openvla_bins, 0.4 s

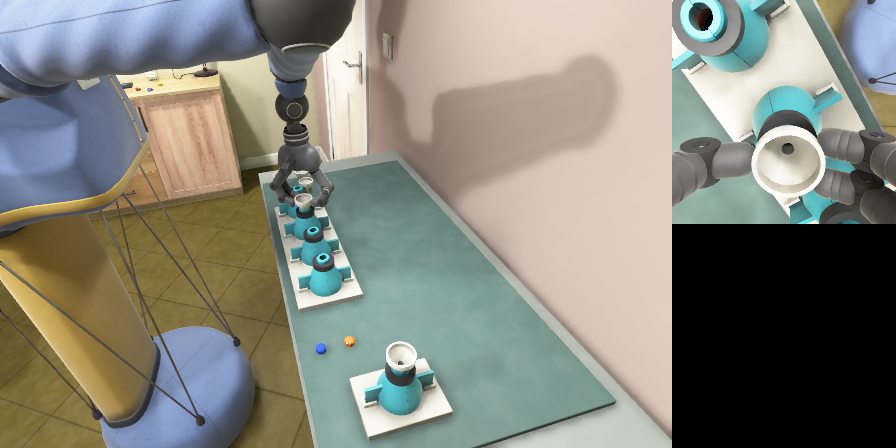R -82 -55 1034, 7 82 57, -93 -15 33, 38, tips 0 -30 159, 15 32 160, -15 30 160. Base. Camera 668, -6 -82 -58

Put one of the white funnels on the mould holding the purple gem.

128 128 128 128 128 128 85 128 120 131 128 134 132 128 134 131 128 128 128
